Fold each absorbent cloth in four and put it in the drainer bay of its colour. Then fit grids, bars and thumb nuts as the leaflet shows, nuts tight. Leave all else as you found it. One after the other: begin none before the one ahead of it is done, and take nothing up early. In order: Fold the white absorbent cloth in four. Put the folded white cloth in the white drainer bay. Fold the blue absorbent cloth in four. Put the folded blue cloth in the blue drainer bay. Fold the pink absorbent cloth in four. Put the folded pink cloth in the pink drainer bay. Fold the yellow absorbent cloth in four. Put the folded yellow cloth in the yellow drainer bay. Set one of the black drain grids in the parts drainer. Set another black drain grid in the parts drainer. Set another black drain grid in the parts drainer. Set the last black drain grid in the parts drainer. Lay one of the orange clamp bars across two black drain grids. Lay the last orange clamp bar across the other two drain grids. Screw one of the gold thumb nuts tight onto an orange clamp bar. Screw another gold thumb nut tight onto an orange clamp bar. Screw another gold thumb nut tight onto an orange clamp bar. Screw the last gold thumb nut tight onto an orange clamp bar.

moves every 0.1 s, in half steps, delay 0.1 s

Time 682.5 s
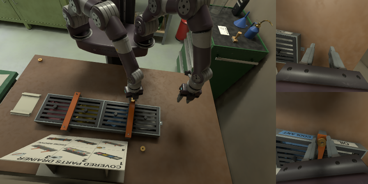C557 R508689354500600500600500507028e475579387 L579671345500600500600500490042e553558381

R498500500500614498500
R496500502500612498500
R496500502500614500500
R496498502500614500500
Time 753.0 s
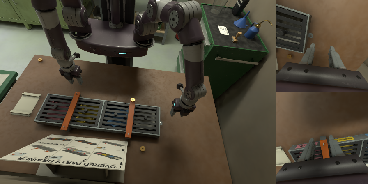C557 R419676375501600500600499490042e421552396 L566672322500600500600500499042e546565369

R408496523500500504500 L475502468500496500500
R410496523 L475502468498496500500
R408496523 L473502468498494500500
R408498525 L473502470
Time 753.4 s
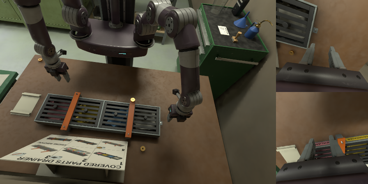C557 R401676379501600500600499490042e410552399 L560673315500600500600500503042e543569365

R409500531 L471504473500496500500
R409502539 L473504470498496500500
R410502549 L473506472498494500500
R411504559 L473508474
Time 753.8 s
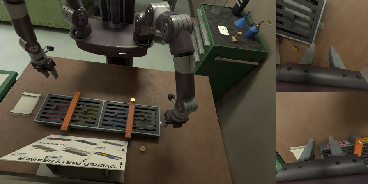C557 R383676386501600499600499490042e398553404 L555674309500600500600500506042e540573361

R414506567 L473510474500496500500
R419510572 L471512475498496500500
R427510575 L471514475498494500500
R437510578 L471514475498494500500
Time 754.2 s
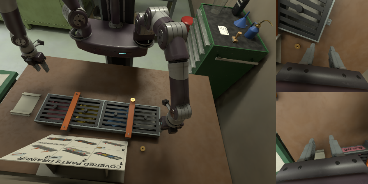C557 R366678399501600499600499490042e387556413 L549677303500600500600500510042e536577358

R447510579502500504500 L474514476500496500500
R456512583 L472516477500496500500
R462514588 L472518477498496500500
R467516598 L472518479498496500500
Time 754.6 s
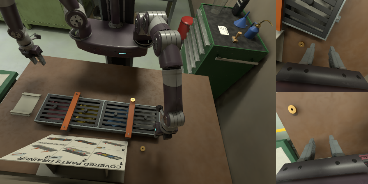C557 R356681415500600499600500490042e380558423 L543681298500600500599500513042e533584354

R474518603 L472516481498494500500
R479518598 L474518482
R490512565 L483512488
R499504526
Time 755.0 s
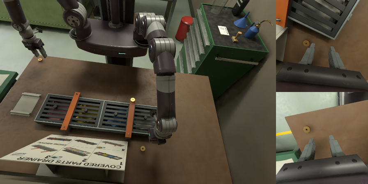C557 R351685433500600499600500490042e375561435 L537684294501600500599499516042e530589352

hold
R502500502502500500500
hold
hold
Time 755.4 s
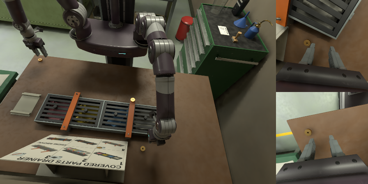C557 R352685433500600500600500490042e375562435 L537684293500600500599500516042e530589352

hold
hold
L504498502
R504498500
L504498502
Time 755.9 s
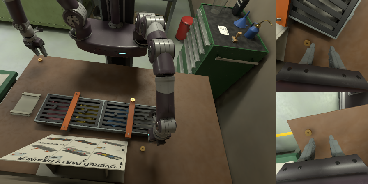C557 R352685433500600500600500490042e375562435 L538684293500600500599500516042e530589352

R502498502
hold
hold
R481504510 L479508492
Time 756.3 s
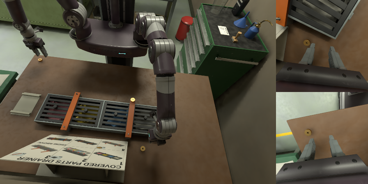C557 R352685433500600500600500490042e375562435 L538684293500600500599500516042e530589352

R461512516 L458516484498498500500
R456516518 L450518481
R459516516 L456518482496500500500
R467514513 L466518485
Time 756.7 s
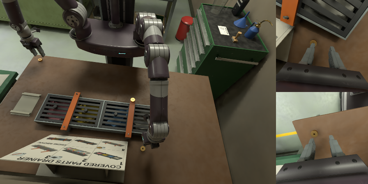C557 R343688436501600500600499490042e370566437 L529688289501600499599500516042e525595350

R477514510 L477518488496500500500
R487516507 L485518491
R492516505 L491518495
R494516505 L495518494
